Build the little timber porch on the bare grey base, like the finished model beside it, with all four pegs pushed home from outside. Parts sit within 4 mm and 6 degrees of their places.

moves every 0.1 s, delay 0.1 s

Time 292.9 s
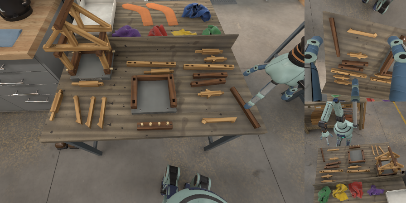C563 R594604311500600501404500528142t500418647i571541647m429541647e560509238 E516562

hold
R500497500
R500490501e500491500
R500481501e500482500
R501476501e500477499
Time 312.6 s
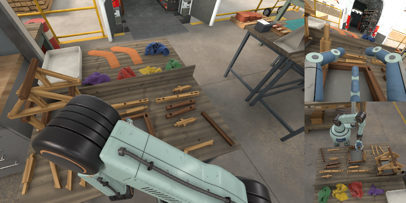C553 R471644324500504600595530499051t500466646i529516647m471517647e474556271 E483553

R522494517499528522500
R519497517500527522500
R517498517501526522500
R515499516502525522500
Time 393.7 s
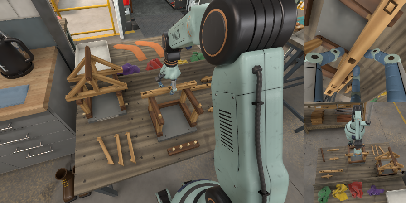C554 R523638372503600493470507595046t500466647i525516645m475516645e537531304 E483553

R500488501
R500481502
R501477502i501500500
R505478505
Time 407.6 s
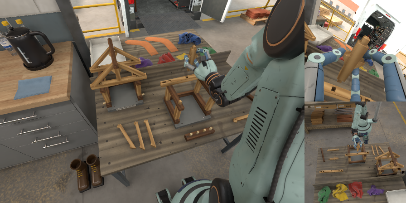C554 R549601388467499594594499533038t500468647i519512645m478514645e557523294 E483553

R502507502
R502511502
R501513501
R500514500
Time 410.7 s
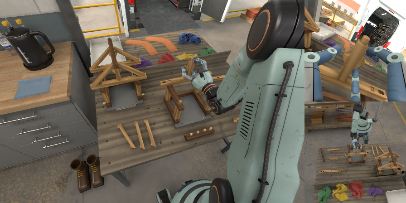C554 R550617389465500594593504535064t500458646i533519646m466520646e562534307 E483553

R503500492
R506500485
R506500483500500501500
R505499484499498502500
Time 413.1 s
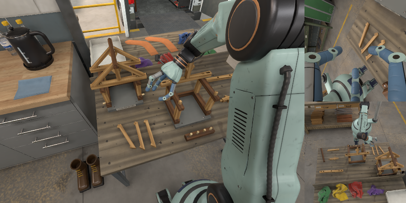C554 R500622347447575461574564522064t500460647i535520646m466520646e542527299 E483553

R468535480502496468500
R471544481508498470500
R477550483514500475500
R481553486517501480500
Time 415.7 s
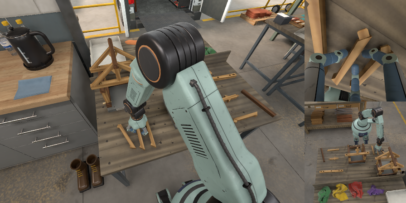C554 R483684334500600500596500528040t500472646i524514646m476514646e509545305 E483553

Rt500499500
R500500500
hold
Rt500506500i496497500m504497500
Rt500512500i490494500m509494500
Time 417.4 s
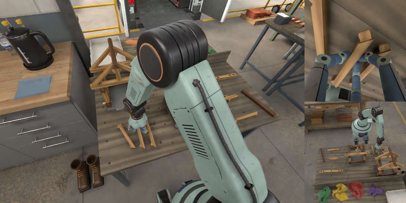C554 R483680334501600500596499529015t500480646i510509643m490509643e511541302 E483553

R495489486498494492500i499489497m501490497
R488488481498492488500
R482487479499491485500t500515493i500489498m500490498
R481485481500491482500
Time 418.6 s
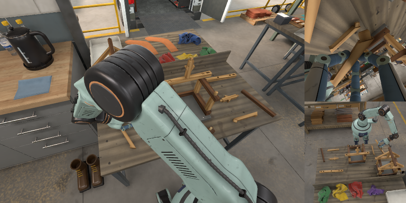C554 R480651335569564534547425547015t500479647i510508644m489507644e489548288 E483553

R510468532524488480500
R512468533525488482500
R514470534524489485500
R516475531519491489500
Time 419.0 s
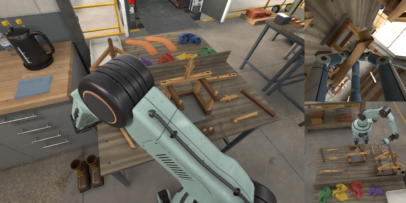C554 R485636350574526562516403521015t500479647i510508644m489507644e487551290 E483553

R517480529513494493500
R522484530506497497500
R527486533502499499500
R532487537
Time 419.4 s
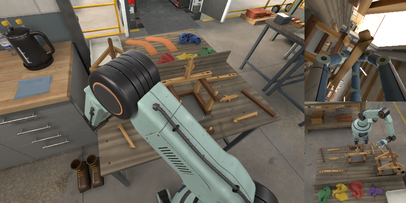C554 R493627363571509570507400505015t500479647i510508644m489507644e493550295 E483553

R533490540
R530495536
R525501529
R517507519
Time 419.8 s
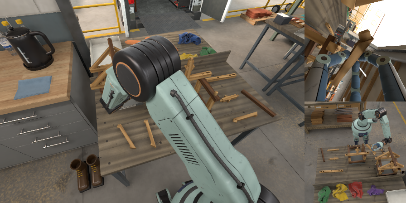C554 R506623379571508570507400505015t500479647i510508644m489507644e501548302 E483553

R510510510
R504507504
hold
hold
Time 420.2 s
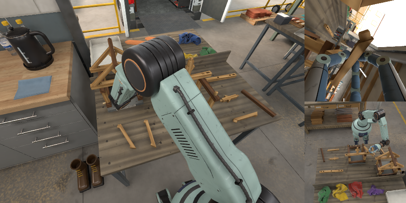C554 R510626384571508570507400505015t500479647i510508644m489507644e502550305 E483553

R499506500499501498500
R499512500498502497500
R499512500
R500508499
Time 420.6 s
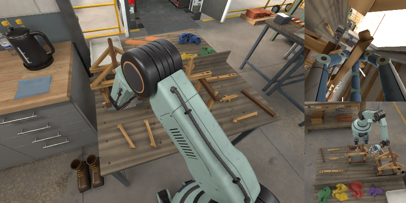C554 R510629384572508569504400507015t500479647i510508644m489507644e500554306 E483553

R500506499
R500503500
R500501500
hold
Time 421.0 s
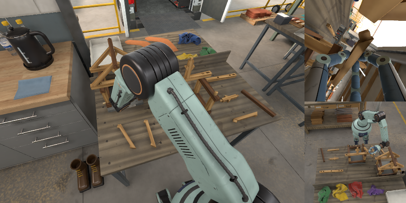C554 R510631383572508569504400506015t500479647i510508644m489508644e500555307 E483553

hold
Rt500509496i500496499m500496499
Rt500501500i499500500m501500500
Rt500498500i502501500m498501500
Rt500496500i504502500m496502500
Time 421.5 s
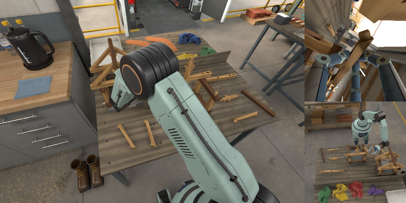C554 R510631383572508569504400507016t500478647i510509644m489508644e500555307 E483553

Rt500492499i512505501m489505501
Rt500492499i515505502m486506502
Rt500496500i511504502m490504502
hold
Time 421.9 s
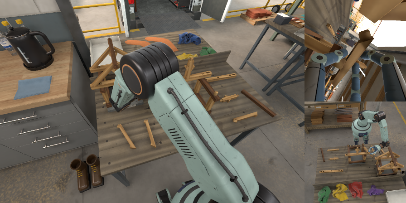C554 R510631383572508569504400507038t500470646i522513646m478513645e500555307 E483553

R496500497t500501500
R490499491t500501500
R487499488
R488498487499501500500
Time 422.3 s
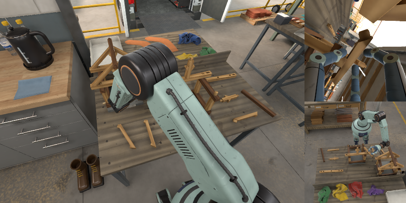C554 R507631381572508569504400507041t500471647i525515646m476514646e498555305 E483553

R492495488496504500500
R496490489493508500500
R503483490488513502500
R509475490482517504500
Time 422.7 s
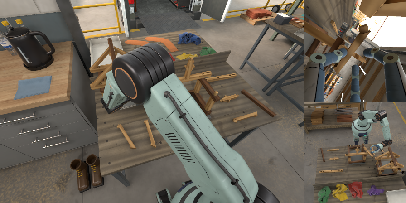C554 R505629376576512564505401512041t500471647i525515646m476514646e497553303 E483553

R513470491478518508500
R514470493476518511500
R514471494475516515500
R514473496475514519500
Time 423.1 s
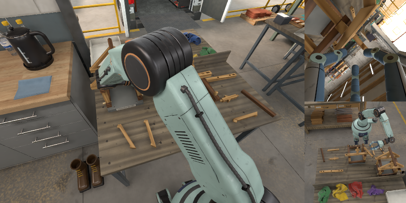C554 R511616371586541530526413543041t500471647i525515646m476514646e508541300 E483553

R514478498477511522500
R515485502480508525500
R515490507483505529500
R513493510487502530500
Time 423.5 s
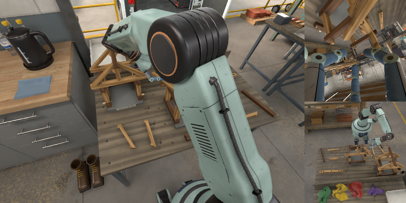C554 R516609370567574500559447561041t500471647i525515646m476514646e521534301 E483553

R510499513492499531500
R506509516496497531500
R502516516500496529500
R499520515504496525500
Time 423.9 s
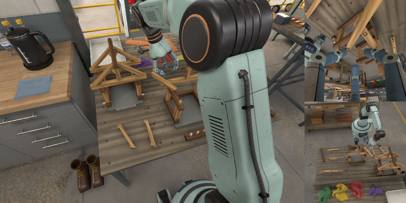C554 R519611376527596492573485567041t500471647i525515646m476514646e532531302 E483553

R497518512505496520500
R497515508505497514500
R498510504504498508500
R499505501
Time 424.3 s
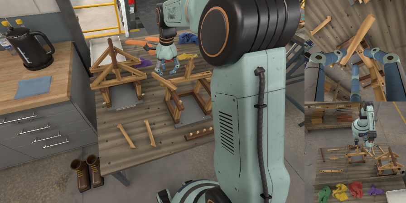C554 R517618381501600499571500570041t500471647i525515646m476514646e537529301 E483553

R500501500
hold
hold
R500506499t500498500i502501500m497501500
R500513499
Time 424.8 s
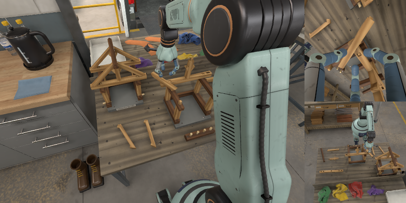C554 R517619381500600500571500571041t500471647i525515646m476514646e537529301 E483553

R501517500501501500500
R501518500
R500517499
R500515499
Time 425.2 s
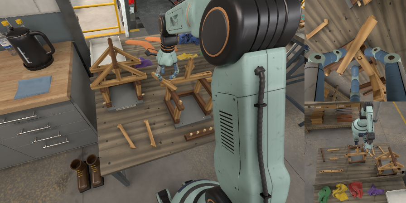C554 R517626381500600501571499570046t500469647i526516646m473515646e536531303 E483553

R500513500
R500511500
R500507500
hold
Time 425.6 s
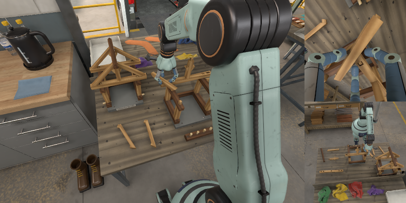C554 R517632381500600501571499570046t500469647i526516646m473515646e536532304 E483553

hold
R500500500
Rt500511500i491495500m508496501
Rt500512500i490494500m510495501
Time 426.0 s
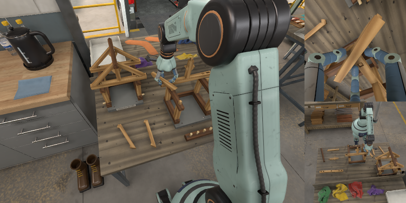C554 R517632381500600501571499570043t500471647i525515646m474515646e536532304 E483553

Rt500512500i490494500m510495500
Rt500506500i491494500m499501500
Rt500504498i497497498m505496497
Rt500509495i492493494m510492494
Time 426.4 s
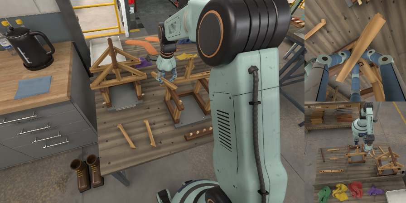C554 R517631381500600501571499570027t500480648i516512648m479513647e536532304 E483553

Rt500513493i488489491m517488491
Rt500510495i494492495m508493496
R500497500t500509496i495494497m505495498
R500490500
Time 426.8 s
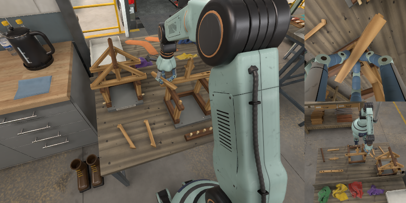C554 R517631381500600501571499570019t500479647i512510644m488511643e536532304 E483553

R501482500500502500500
R503477500499505501500
R508471499497510502500
R515466497496517503500
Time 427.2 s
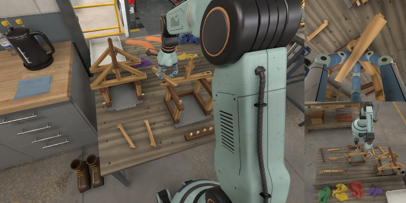C554 R519621380498600499577502564019t500479647i512511644m488511644e538529301 E483553

R522461497494523504500
R528460496493528504500t500511496i495493497m504493497
R532461497492530504500t500512495i494492496m506492496
R533464498491531505500t500513494i493491495m507492495
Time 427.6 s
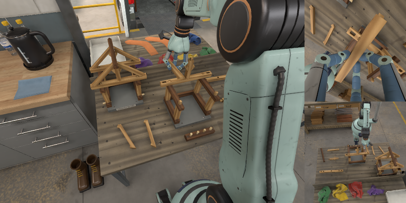C554 R530604379490599492595512528018t500479647i511510644m489510643e544527299 E483553

R534470499491531506500
R534476501490530506500t500514494
R535481503490530505500i495492496m504492497
R537487506490530505500
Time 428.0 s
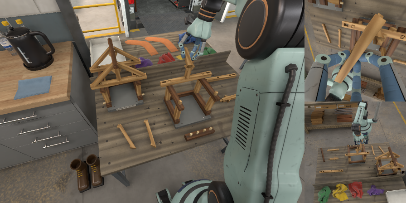C554 R545592379476596486595521479017t500479647i510510643m491510643e553528301 E483553

R537491508489529506500
R538494509488529507500
R538498510488529507500
R536501511489527506500t500513494i494492495m505492496
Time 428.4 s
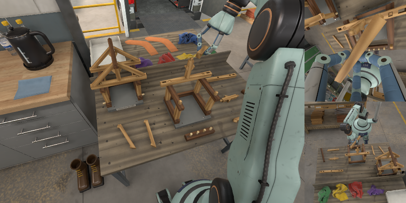C554 R561589382459590484574523436017t500479647i510510643m491510643e565536308 E483553

R530505511490523506500
R522512512490520506500t500511495i497493497m502494498
R513523514490519506500t500509496i500495499m500495499
R504536515490520506500
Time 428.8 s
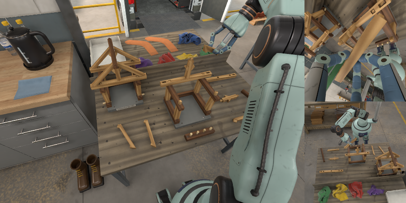C554 R571595388446583486547516413016t500479647i509510643m491510643e574546315 E483553

R497542514491518506500
R495541511492515505500t500511495i498494498m502494498
R495535508495510503500t500512495i496493497m503493497
R496526505498505502500t500513494i494492496m505492496
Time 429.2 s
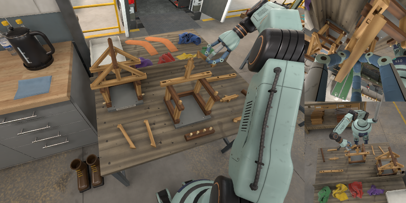C554 R570610393438577489526508404017t500479647i509510643m490510643e577552319 E483553

R498517502
R500507500t500511495i497493498m502494498
Rt500509496i500495499m500495499
hold
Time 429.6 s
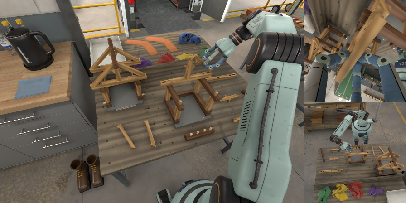C554 R569616394436576490523507403016t500479647i508510643m491510643e577554320 E483553

hold
R498501500501500499500
R496501499
R495501499
R496501499
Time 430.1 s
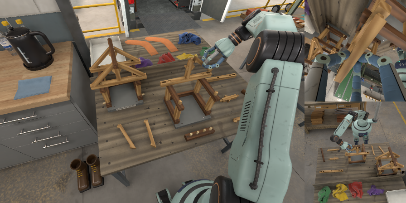C554 R568617393437577491523508403016t500479647i508510643m491510643e576553320 E483553

R498502499
R499503500
R500504500500501500500
R500505500
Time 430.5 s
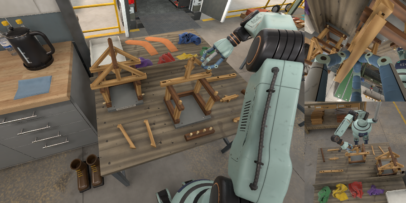C554 R567618393437577491523508403016t500479647i508510643m491510643e576552319 E483553

R500505500
R500506500
R500506500
R500506500
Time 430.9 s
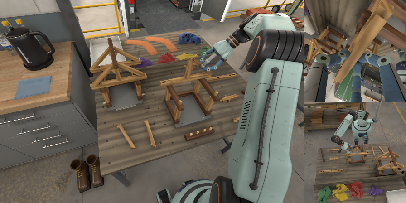C554 R567620393437577492523508403016t500479647i508510643m491510643e576553320 E483553

R500505500
R500504500
hold
hold
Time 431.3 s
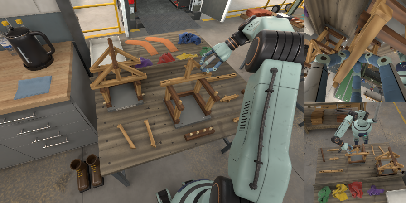C554 R567622393437577492523508403016t500479647i508510643m490510643e576553320 E483553

Rt500510496i499496499m501496499
Rt500506497i503498500m497498500
Rt500497499i511503503m490502503
Rt500492500i516506504m485505504
Rt500491501i516505504m485505504
Rt500493501i511503502m490503502
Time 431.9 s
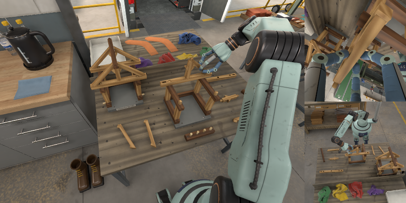C554 R567622393437577492523508403037t500472646i522515646m478514646e576554320 E483553

Rt500497500i505500500m496501500
hold
R501499500t500501500
R505494501
R509489501
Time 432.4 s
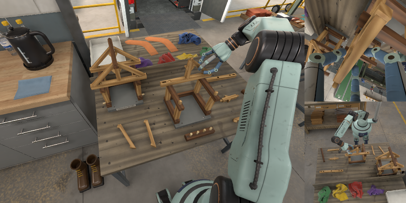C554 R567622393437577492523508403044t500470647i526515646m474515646e577554320 E483553

R512486501
R514485500
R518489496500500499500
R522495491501501497500
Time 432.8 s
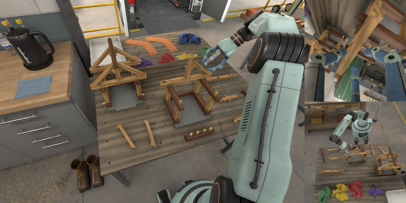C554 R573616393437577492523508403044t500470647i526515646m474515646e579554319 E483553

R528504485502502496500
R534514481502503494500
R538523479502503492500
R541528478502502490500
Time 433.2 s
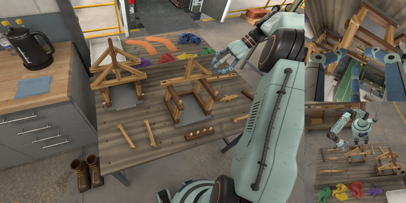C554 R587620387443582496520509402044t500470647i526515646m474515646e583549314 E483553

R541530477501502489500
R541530477501502488500
R541531478502501488500
R541532478501500488500
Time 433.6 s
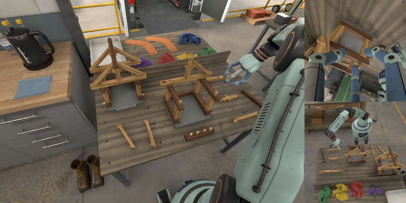C554 R605633377457590500518509402044t500470647i526515646m474515646e588546309 E483553

R542532478500499488500
R542531478500498488500
R541531478500497489500
R541532478500496490500
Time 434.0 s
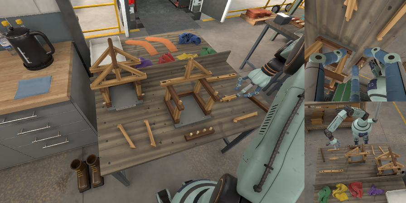C554 R625648367473596500521506402044t500470647i526515646m474515646e594548308 E483553

R540533480499496490500
R537532482499496491500
R530531485499497493500
R522530489499498495500
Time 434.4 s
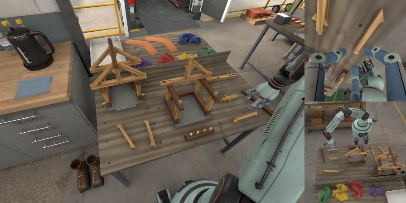C554 R640660359484599498527502404044t500470647i526515646m474515646e599553307 E483553

R512525494
R504519498
R500510500
R499503500
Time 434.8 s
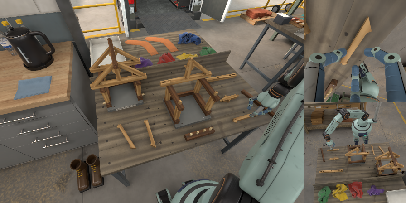C554 R647672356488599497529500404044t500470647i526515646m474515646e603559309 E483553

hold
hold
R499508500
R497517500
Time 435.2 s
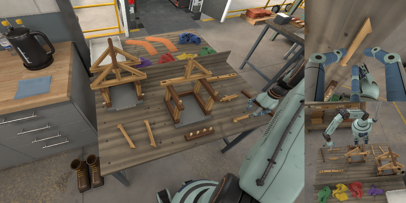C554 R647673356488599497529500404044t500470647i526515646m474515646e604560309 E483553

R497521499
R498519499
R498518499
R498515500501500499500
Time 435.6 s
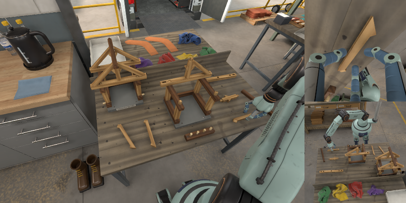C554 R645681355488599497529500404044t500470647i526515646m474515646e605565311 E483553

R499509500
hold
hold
hold
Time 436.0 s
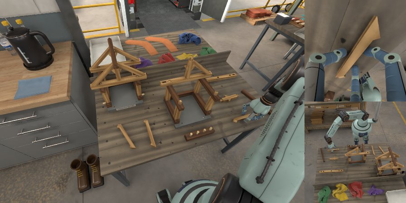C554 R645685355489599498529501404044t500470647i526515646m474515646e605566311 E483553

Rt500512500i490495501m510494501
hold
Rt500513500i490494500m511494500
Rt500506499i490494499
Rt500500499i494496499m501499499
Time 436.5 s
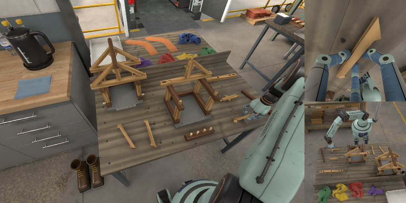C554 R645684355489599498529501404024t500481648i518511647m483511648e605565311 E483553

Ri494495499
Rt500507497i496496497m505495497
Rt500513495i491493494m512492494
Rt500518493i487491491m517489491
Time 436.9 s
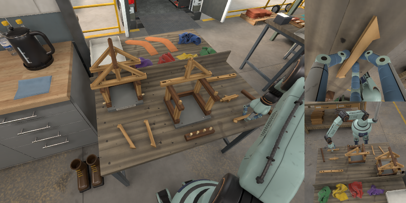C554 R645685355489599497529501404020t500480647i513509647m485510646e605565311 E483553

Rt500518493i487489492
R500496500t500517493i489489493m511489493
R500489500
R498483500500499501500
